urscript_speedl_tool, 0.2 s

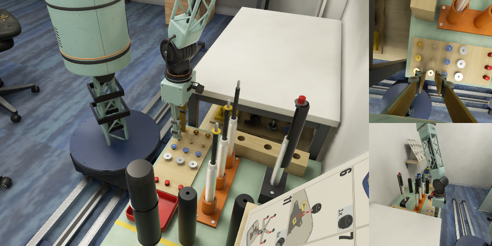R -19 738 816, 0 100 0, -39 0 -92, 32. Base. Camera 799, 0 65 76, 100 0 0

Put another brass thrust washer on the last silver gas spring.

speedl(in_tool([0.000, 0.000, 0.055, 0.00, 0.00, 0.00]), a=5)
rq_move(209)
set_base([0.000, 0.000, 0.00])
